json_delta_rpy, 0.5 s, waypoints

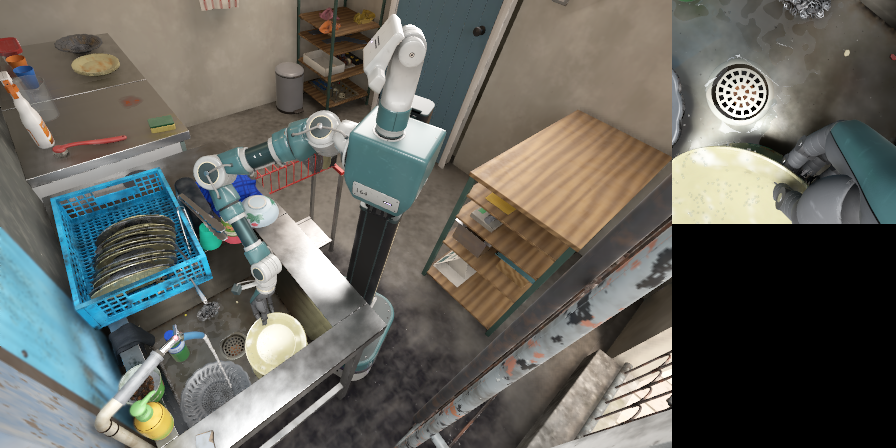R 378 -170 138, 37 60 -71, -16 -71 -68, 0, tips 17 56 119, 21 70 125, 4 70 125, -12 65 121, -27 68 109. Base. Camera 771 194 1251, -61 -26 -75, -48 87 9

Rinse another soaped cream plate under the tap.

{"arm": {"position": {"x": 38.4, "y": -17.7, "z": 58.0}, "rotation": {"roll": 5.0, "pitch": 5.8, "yaw": -25.8}, "thumb": {"thumb_x": 1.0, "thumb_y": 16.0, "thumb_z": -9.0}, "index": {"index_x": -0.2, "index_y": -12.7, "index_z": -3.1}, "middle": {"middle_x": 0.3, "middle_y": -7.6, "middle_z": -2.4}, "ring": {"ring_x": 0.0, "ring_y": -1.3, "ring_z": 0.0}, "little": {"little_x": 0.1, "little_y": 0.0, "little_z": 0.0}}, "base": {"forward": 0.2, "left": 0.1, "turn_left": 0.0}}
